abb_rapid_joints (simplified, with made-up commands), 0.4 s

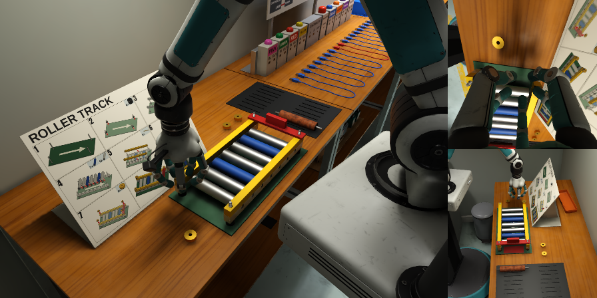R joints -27 27 119 0 33 61, 464 208 108, 1 0 -100, 84 -55 1, 42, tips 0 -29 146, 27 -9 146, 17 23 146, -17 23 147, -28 -9 146. Torso joints 780. Base. Camera -41 501 662, 60 -50 -63, -65 -76 -1
MoveAbsJ [-27.2,26.7,119.4,-0.4,33.5,60.7], v10, fine, tool0;
g_MoveTo 41.7;
Set_thumb [0.0,-29.0,146.2];
Set_index [27.5,-8.7,146.4];
Set_middle [17.3,23.0,146.4];
Set_ring [-17.0,23.2,146.5];
Set_little [-27.5,-8.9,146.1];
Set_torso [780.0];
Set_base [0.0,0.0,0.0];

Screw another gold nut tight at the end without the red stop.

MoveAbsJ [-35.8,24.6,126.2,0.4,29.2,17.3], v200, fine, tool0;
g_MoveTo 41.8;
Set_thumb [0.0,-28.9,146.2];
Set_index [27.4,-8.6,146.4];
Set_middle [17.5,23.3,146.5];
Set_ring [-16.5,23.5,146.6];
Set_little [-27.7,-8.2,146.0];
